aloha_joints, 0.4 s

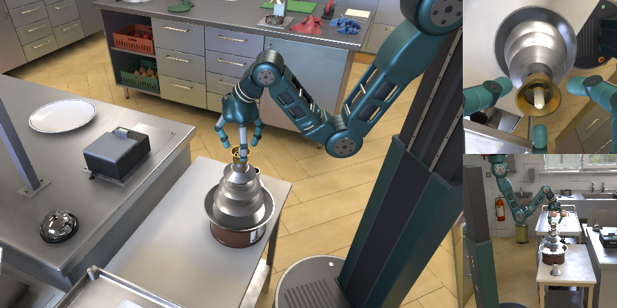R joints 20 13 126 -11 -104 -165, 414 -138 327, -4 6 -100, -75 65 7, 68, tips 0 -42 152, 36 21 152, -37 21 153. Torso joints 840. Base. Camera 652 547 881, -23 -75 -62, -96 28 2
[0.353, 0.221, 2.198, -0.196, -1.811, -2.879, 0.46, 0.000, -0.042, 0.152, 0.036, 0.021, 0.152, -0.037, 0.021, 0.153, 0.840, 0.000, 0.000, 0.000]

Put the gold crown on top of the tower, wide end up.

[0.498, 0.310, 2.265, -0.257, -1.937, -2.904, 0.45, 0.000, -0.042, 0.152, 0.037, 0.020, 0.152, -0.036, 0.021, 0.153, 0.840, 0.000, 0.000, 0.000]
